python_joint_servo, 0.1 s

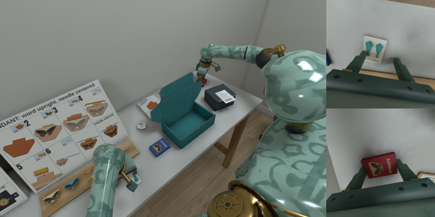R joints 123 30 -112 52 136 -91 22, 732 -296 815, 12 6 -99, -41 91 0, 78. L joints 75 80 -44 120 124 -114 69, 495 387 820, 16 -4 -99, 10 99 -3, 74. Torso joints 121. Base. Camera 160 382 1430, 61 -39 -69, -61 -79 -10
right.servo_j([2.147, 0.529, -1.961, 0.916, 2.375, -1.591, 0.387])
right.gripper.move(0.078)
left.servo_j([1.302, 1.389, -0.769, 2.093, 2.158, -1.990, 1.209])
left.gripper.move(0.074)
torso.move(0.121)
base.move(0.000, 0.000, 0.000)

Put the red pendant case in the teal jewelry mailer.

right.servo_j([2.150, 0.530, -1.961, 0.919, 2.375, -1.594, 0.389])
right.gripper.move(0.072)
left.servo_j([1.361, 1.378, -0.766, 2.089, 2.228, -2.074, 1.262])
